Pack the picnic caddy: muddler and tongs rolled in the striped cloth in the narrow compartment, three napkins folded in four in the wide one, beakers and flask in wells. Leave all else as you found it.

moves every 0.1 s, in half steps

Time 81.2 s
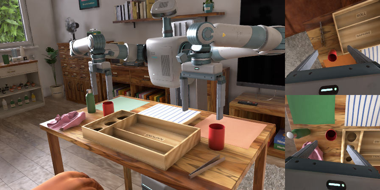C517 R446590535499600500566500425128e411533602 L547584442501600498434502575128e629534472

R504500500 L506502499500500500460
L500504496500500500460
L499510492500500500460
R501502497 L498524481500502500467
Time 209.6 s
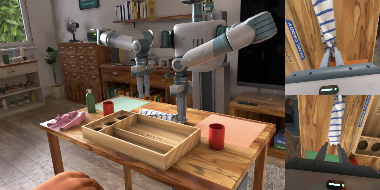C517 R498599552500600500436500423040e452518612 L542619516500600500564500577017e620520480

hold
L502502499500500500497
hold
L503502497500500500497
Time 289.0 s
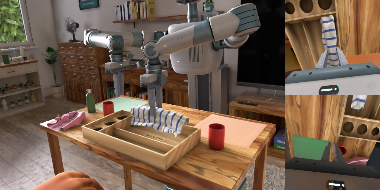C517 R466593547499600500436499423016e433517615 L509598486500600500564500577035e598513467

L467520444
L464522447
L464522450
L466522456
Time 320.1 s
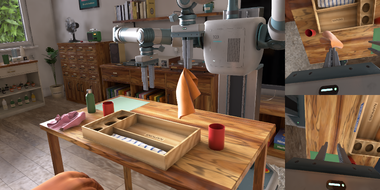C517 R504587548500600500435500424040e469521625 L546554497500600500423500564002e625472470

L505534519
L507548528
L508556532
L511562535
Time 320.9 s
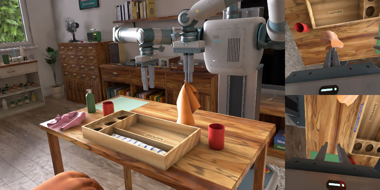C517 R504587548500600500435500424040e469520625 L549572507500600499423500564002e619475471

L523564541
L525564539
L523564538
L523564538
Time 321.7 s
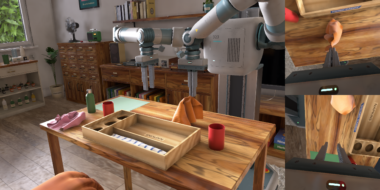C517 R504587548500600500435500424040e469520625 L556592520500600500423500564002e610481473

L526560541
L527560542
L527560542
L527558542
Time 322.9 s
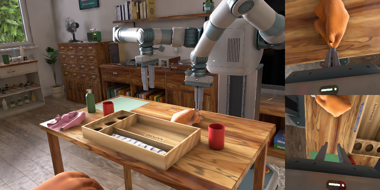C517 R504587548500600500435500424040e469520625 L567616538500600500423500564002e593490483

hold
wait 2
L503504500
L503506500
L503510500
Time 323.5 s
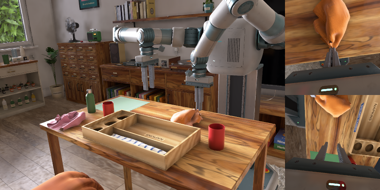C517 R504587548500600500435500424040e469520625 L567616538500600500423500564002e592491483

L503514500
L503516500
L503516500
L502514499
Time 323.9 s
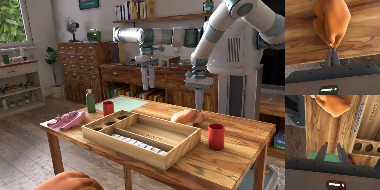C517 R504587548500600500435500424040e469520625 L567618538500600500424500564002e591493483

hold
hold
L501504502
hold
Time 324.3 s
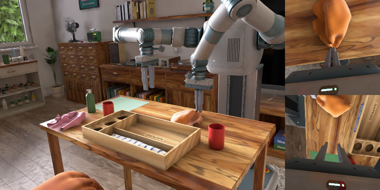C517 R504587548500600500435500424040e469520625 L567619538500600500423500564002e591494483

hold
hold
L503502500500500500528
hold
hold
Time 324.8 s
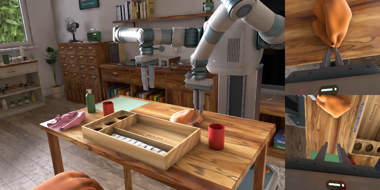C517 R504587548500600500435500424040e469520625 L567619538500600500423500564030e591494483

hold
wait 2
R504502499 L504498499
R507504499 L506490498500504500500
R516508497 L509472495500512500500
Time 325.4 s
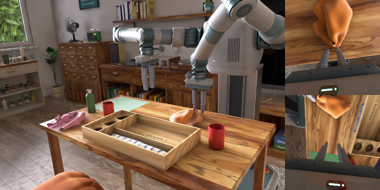C517 R504587548500600500435500424040e469521625 L567618538500600500424500565030e591493483

R525510495 L512456493500522500500e536448493
R532512492e501490479 L514444486500530500500
R535512489e503486472 L516442479500538500500
R534512488 L517450468500544500500
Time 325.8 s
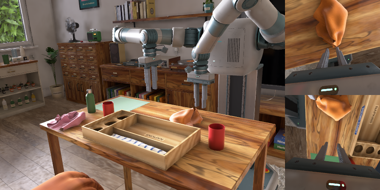C517 R509588547500600500435500424040e469520621 L569610536500600500434500575030e597486482

R531510487 L518462459500546500500
R527506486 L519474451500546500500
R527504486 L518480449500548500500
R526504484 L518484449500548500500
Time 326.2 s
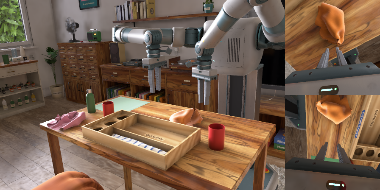C517 R513590545500600500435500424040e469520617 L571604528500600500456500590030e606483475

R527504486 L518484449500548500500
R524504485 L518484449498548501500e562486465
R525504487 L519484448498548501500
R524504485 L519484448497548500500
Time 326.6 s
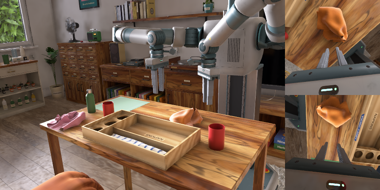C517 R517590542500600500435500424040e470520612 L574601520500600500483500598030e615483468

R525504487 L519484448499548498500
R526504484 L516484448499548498500
R524504485 L516484448500548500500
R526504484 L516484448500548500500
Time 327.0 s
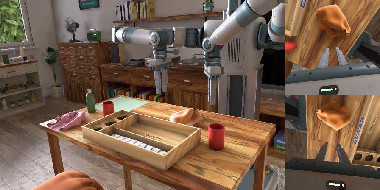C517 R520591540500600500435500424040e470520607 L576598511500600500510500600030e624483462

R525504487 L519484448500548500500e566496474
R525504487 L518484449500548500500
R525506487 L518484449498548501500
R524506485 L518484449497548500500
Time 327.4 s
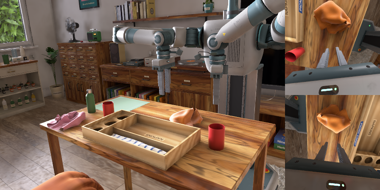C517 R524591537500600500435500424040e471520602 L579595503500600500537500593030e634484458

R524504485 L518484449497546500500
R521504488 L516486453499542498500
R518504490 L512488461500536500500
R513504494 L510494474500526500500
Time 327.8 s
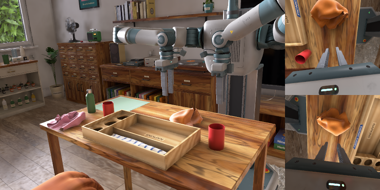C517 R528592535500600500435500424040e472520598 L581593495500600500558500581030e643486454

R509502495 L506496485500516500500
hold
hold
hold
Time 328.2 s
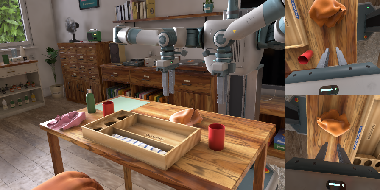C517 R529592534500600500435500424040e472520597 L582592493500600500564500577030e645487453

hold
L503502500
hold
hold
R500502503
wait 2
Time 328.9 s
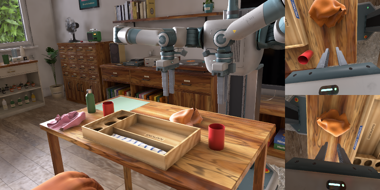C517 R528592534500600500435500424040e472520597 L582592493500600500564500577030e645487453

hold
hold
R500502503 L497502503498500501540
R495502507 L489502506498500501540
R486502517 L474504516500502500540e472488513
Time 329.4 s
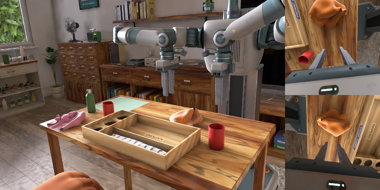C517 R528592535500600500435500424040e472520598 L581592493500600500564500577071e645487453

R475502529e490486545 L458506524500500500538
R461502540 L438506535
R451500551 L425506544
R447500555 L416508549
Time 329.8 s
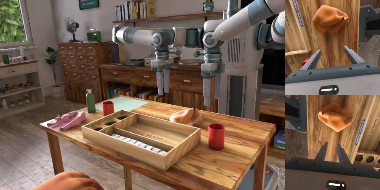C517 R522592541500600500435500424040e470520606 L571593498500600500564500577100e634486457

R446502557 L413508551e411502537
R445502556 L414510550e414502540
R448502556 L416508549e418504542
R451500551 L424508542e430506537
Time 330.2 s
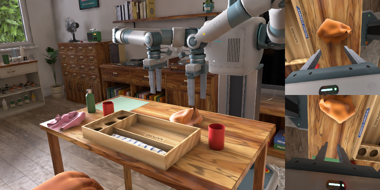C517 R512592550500600500435500424040e469522621 L556594507501600500564500577100e619488463

R460500543 L434506536
R472502529 L455504524
R484502518 L473504514
hold
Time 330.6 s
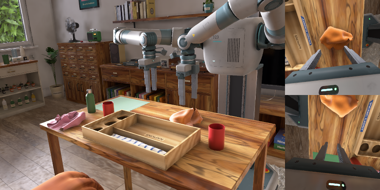C517 R507592555500600500435500424040e469523630 L549594511500600500564500577100e610489468

R498500504 L497502503
hold
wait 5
R504502499
hold
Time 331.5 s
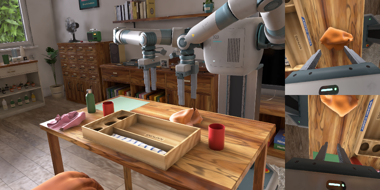C517 R507592556500600500435500424040e469523631 L548594511500600500564500577100e610490468

hold
hold
R503500500 L503506500500500500494
L503510497
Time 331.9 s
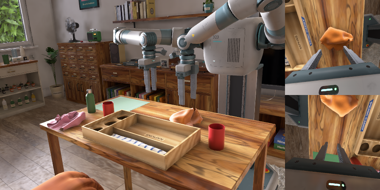C517 R507592556500600500435500424040e469523631 L548595511500600500564500577094e610490468

L502522493500500500494
L503536487
L502552480500500500494
L504564476e497530487
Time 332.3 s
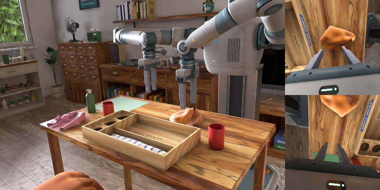C517 R507592556500600500435500424040e469523631 L548601509501600500564500577082e609493467

L504570473500500500494e495534488
L504572473e495534488
L504566476498500501494
L502554480
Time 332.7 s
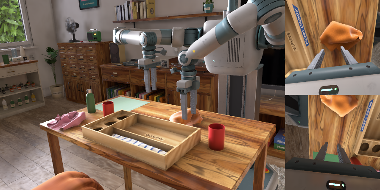C517 R507592555500600500435500424040e469523631 L548612505501600500564500577070e608500465

L503538485498500501494
L501524492
L502512496501500502494
hold
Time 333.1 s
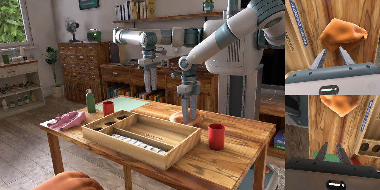C517 R507592556500600500435500424040e469523631 L548616503500600500564500577058e607504464

L503502500500500500494
L503502500
L503502500500500500494
hold
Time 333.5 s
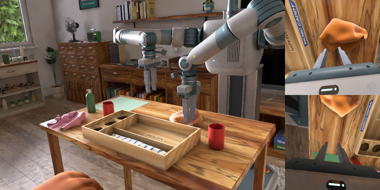C517 R507592556500600500435500424040e469523631 L548616503500600500564500577046e607504464

L503502500500500500494
hold
L501500502500500500494
hold
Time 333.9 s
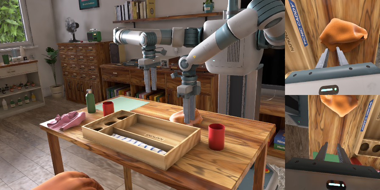C517 R507592555500600500435500424040e469523631 L548616503500600500564500577034e607504464

L502500499500500500490
L503502500498502501500
L503506500498504501500
L504510502500510500500
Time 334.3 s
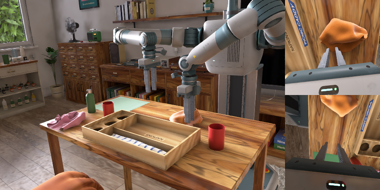C517 R507592555500600500435500424040e469523631 L548616503500600499565500576025e607504464

L506516501500516500500
L506520501500522500500
L506522501500524500500
L506518501500520500500
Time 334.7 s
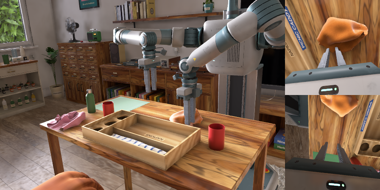C517 R507592555500600500435500424040e469523631 L549619503500600500574500568025e607506463

L506514501500514500500
hold
L503504500
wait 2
L503504500
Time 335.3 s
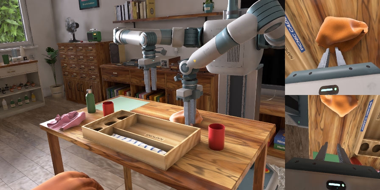C517 R507592555500600500435500424040e469523631 L549620503500600500577500564025e607508463

L503506500
L503508500e501492502
L502510499e500492503
hold
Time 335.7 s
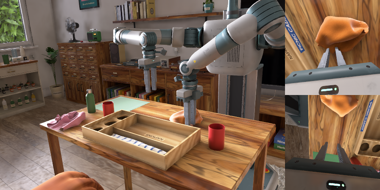C517 R507592555500600500435500424040e469523631 L549621503500600500576500564025e606508463

hold
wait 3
L501504502
L501506502
hold
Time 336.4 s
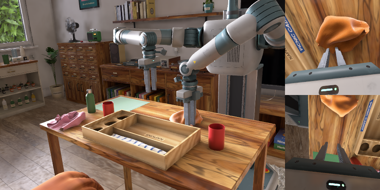C517 R507592556500600500435500424040e469523631 L549621503500600500576500564024e606508463

L503506500
hold
hold
L503506500500500500497
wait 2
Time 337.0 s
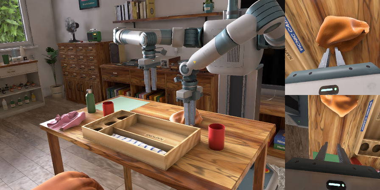C517 R507592556500600500435500424040e469523631 L549621503500600500576500564022e606508463

L503506500500500500497
hold
L503506500500500500497
hold
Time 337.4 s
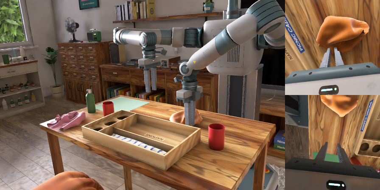C517 R507592556500600500435500424040e469523631 L549621503500600500576500564016e606508463

L504506502500500500497
hold
L504506502500500500497
hold
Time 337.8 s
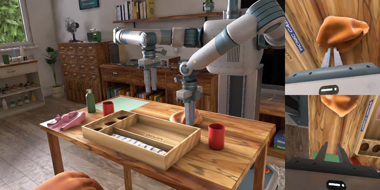C517 R507592556500600500435500424040e469523631 L549621503500600500576500564011e606508463

L503506500500500500497
hold
L503506500500500500497
hold
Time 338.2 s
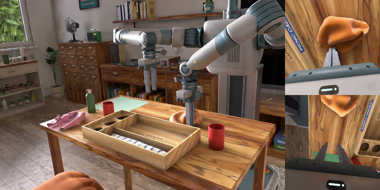C517 R507592556500600500435500424040e469523631 L549621503500600500576500564002e606508463

hold
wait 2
L503502500500500500497
L503496503
L502480506
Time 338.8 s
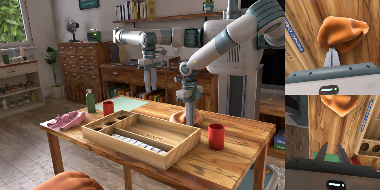C517 R507592555500600500435500424040e469523631 L549621503500600500576500564002e606508463

L502460509
L500438510
L500426513e521440506
L500418516503498503500e525438505
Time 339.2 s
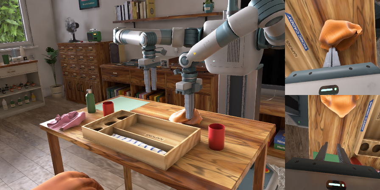C517 R507592555500600500435500424040e469523631 L549611505500600500576500564002e608502464

L501414517504496505500e531438503
L501412517505494506500e538442499
L501412517506494508500e541448497
L501414517509492508500e544450497
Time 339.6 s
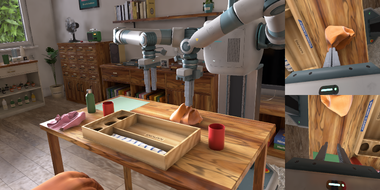C517 R507592556500600500435500424040e469523631 L548597508496600502574501567002e613493464

L501414517509492508500
L501414517509492508500
L502412519508492509500
L502412519508492509500e544456500
